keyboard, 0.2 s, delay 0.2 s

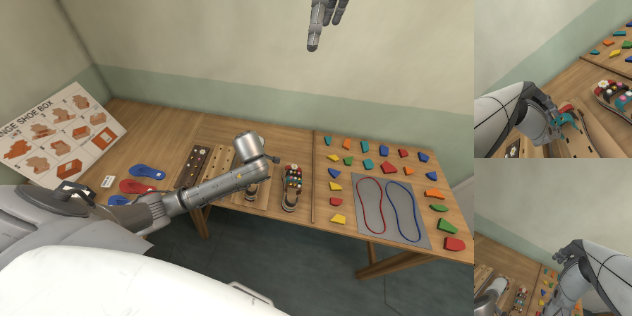R 138 140 399, 0 100 0, 41 0 91, 104, tips 9 -10 133, 25 112 135, 7 113 135, -11 113 131. L 74 625 484, 1 100 4, -24 4 -97, 13, tips 16 -34 134, 26 -63 135, 7 -63 135, -11 -47 60. Base. Head 24 52. Camera 762, 0 79 62, 100 0 0

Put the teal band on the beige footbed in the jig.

L> a1 f10 s3 i1 q1 x13
